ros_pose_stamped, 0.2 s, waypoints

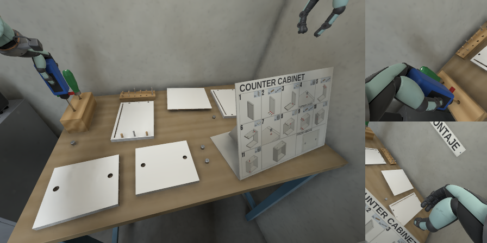R 498 -425 383, 0 0 -100, 98 17 0, 24, tips 13 21 104, 18 57 105, 4 58 105. L 702 273 210, 2 0 -100, -100 2 -2, 36, tips 19 -14 104, 17 -63 105, 4 -62 105. Base. Head -14 32. Camera 179 -23 439, 70 -20 -68, -24 -97 5
right_pose: {position: {x: 0.4984, y: -0.4249, z: 0.3825}, orientation: {x: -0.642, y: -0.766, z: -0.001, w: 0.002}}
right_gripper: {position: 0.0240}
right_thumb: {thumb_x: 0.0127, thumb_y: 0.0210, thumb_z: 0.1043}
right_index: {index_x: 0.0178, index_y: 0.0573, index_z: 0.1053}
right_middle: {middle_x: 0.0038, middle_y: 0.0577, middle_z: 0.1049}
left_pose: {position: {x: 0.7025, y: 0.2731, z: 0.2104}, orientation: {x: -0.701, y: 0.714, z: -0.007, w: 0.005}}
left_gripper: {position: 0.0360}
left_thumb: {thumb_x: 0.0186, thumb_y: -0.0138, thumb_z: 0.1043}
left_index: {index_x: 0.0165, index_y: -0.0630, index_z: 0.1053}
left_middle: {middle_x: 0.0035, middle_y: -0.0617, middle_z: 0.1051}
base: {forward: 0.0000, left: 0.0000, turn_left: 0.000}
head: {pan: -0.245, tilt: 0.563}

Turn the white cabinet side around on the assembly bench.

right_pose: {position: {x: 0.4983, y: -0.4247, z: 0.3828}, orientation: {x: -0.642, y: -0.766, z: 0.000, w: 0.001}}
right_thumb: {thumb_x: 0.0126, thumb_y: 0.0210, thumb_z: 0.1043}
right_middle: {middle_x: 0.0038, middle_y: 0.0578, middle_z: 0.1049}
left_pose: {position: {x: 0.7024, y: 0.2735, z: 0.1901}, orientation: {x: -0.700, y: 0.714, z: -0.007, w: 0.004}}
left_gripper: {position: 0.0212}
left_thumb: {thumb_x: 0.0181, thumb_y: -0.0338, thumb_z: 0.1002}
left_index: {index_x: 0.0159, index_y: -0.0490, index_z: 0.1023}
left_middle: {middle_x: 0.0038, middle_y: -0.0547, middle_z: 0.1027}
base: {forward: 0.0000, left: -0.0001, turn_left: 0.000}
